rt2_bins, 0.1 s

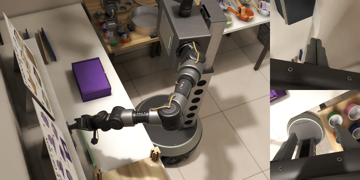R 404 -227 188, 0 0 -100, 0 -100 0, 80. L 704 409 198, 72 -34 -60, 68 17 71, 0. Base. Camera 681 1334 1675, -18 -59 -79, -98 21 6

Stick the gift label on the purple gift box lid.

0 128 128 128 128 128 128 69 123 114 145 128 128 126 255 128 128 128
